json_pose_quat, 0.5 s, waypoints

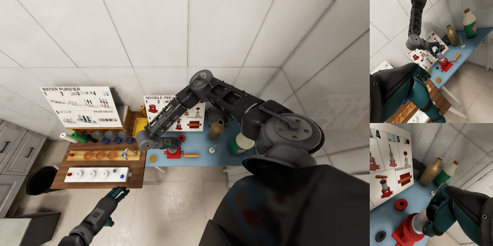R 370 -204 183, -1 0 -100, -77 -64 1, 46, tips 15 15 125, 24 75 126, 7 75 126, -10 40 66. L 385 147 312, 1 0 -100, -24 97 0, 96, tips 15 12 123, 21 -106 124, 4 -106 125, -13 -107 122. Base. Head -60 63. Camera 191 -55 917, 23 -39 -89, -87 -50 0
{"right": {"position": [0.370, -0.204, 0.183], "rotation": [0.003, 0.906, -0.423, -0.002], "gripper": 0.046, "thumb": [0.015, 0.015, 0.125], "index": [0.024, 0.075, 0.126], "middle": [0.007, 0.075, 0.126], "ring": [-0.010, 0.040, 0.066]}, "left": {"position": [0.385, 0.147, 0.312], "rotation": [0.003, -0.120, 0.993, 0.002], "gripper": 0.096, "thumb": [0.015, 0.012, 0.123], "index": [0.021, -0.106, 0.124], "middle": [0.004, -0.106, 0.125], "ring": [-0.013, -0.107, 0.122]}, "base": [0.000, 0.000, 0.000], "head": [-1.047, 1.101]}

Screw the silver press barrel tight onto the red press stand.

{"right": {"position": [0.369, -0.203, 0.182], "rotation": [0.000, 0.735, -0.678, 0.000], "gripper": 0.028, "thumb": [0.017, 0.037, 0.120], "index": [0.022, 0.064, 0.124], "middle": [0.006, 0.063, 0.122], "ring": [-0.010, 0.040, 0.062]}, "head": [-1.045, 1.101]}
